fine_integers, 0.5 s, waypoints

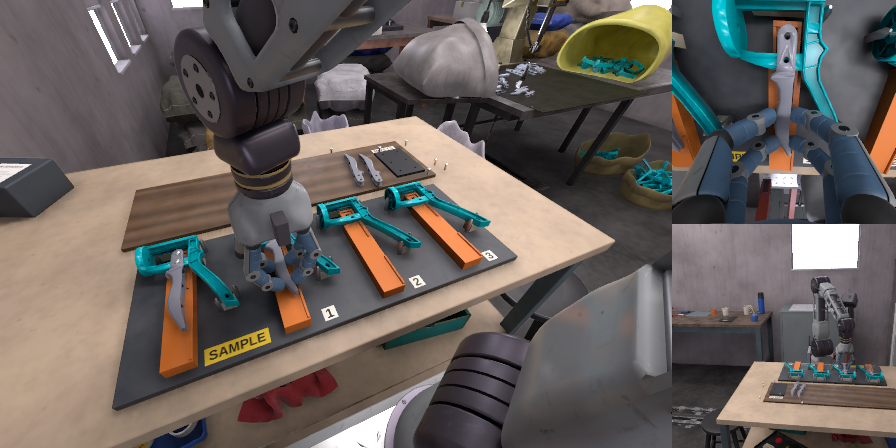R 583 140 46, 0 0 -100, 7 -100 0, 12, tips 18 -15 146, 18 13 146, -18 12 146, -18 -12 146. Base. Head -22 42. Camera 327 159 359, 69 -27 -68, -37 -93 0
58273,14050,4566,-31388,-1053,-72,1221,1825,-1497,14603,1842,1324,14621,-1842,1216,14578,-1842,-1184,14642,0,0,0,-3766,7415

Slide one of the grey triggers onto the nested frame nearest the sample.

58437,14038,4554,-31393,-1041,-115,2208,1823,-2073,14624,1842,1802,14655,-1842,1706,14620,-1842,-1654,14671,1,-27,-1,-3762,7417
